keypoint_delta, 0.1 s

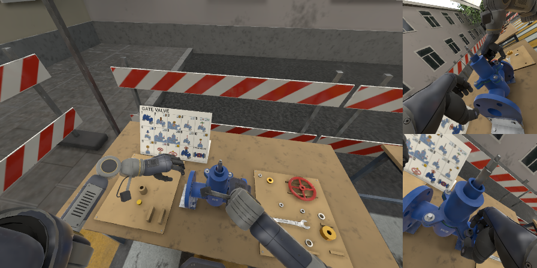R 109 588 251, -6 100 2, 31 0 95, 14, tips 18 26 107, 17 66 108, 7 45 64, -10 42 57, -22 41 51. L -102 547 319, 43 89 15, -84 46 -30, 40, tips 15 -19 124, 21 -74 125, 4 -74 125, -12 -75 122, -28 -77 109. Base. Camera 1490, 0 70 71, 100 0 0

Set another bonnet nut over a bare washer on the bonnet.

R500500500499500496502500504t500500500i500502500m500500506r500498504l501499505 L500500500496502498504498501t500500499i500500500m500500500r500500500l500500500 B500500500
